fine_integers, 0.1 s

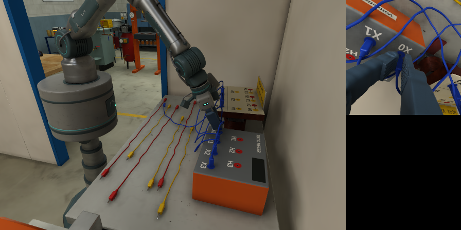R 645 -349 142, 42 5 -91, 4 100 8, 11. Base. Camera 503 -1032 532, -2 89 -46, 100 1 -2
64503,-34910,14211,739,27120,942,1126,0,0,0

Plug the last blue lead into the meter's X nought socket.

64540,-34931,13530,741,27137,978,20,16,-25,0
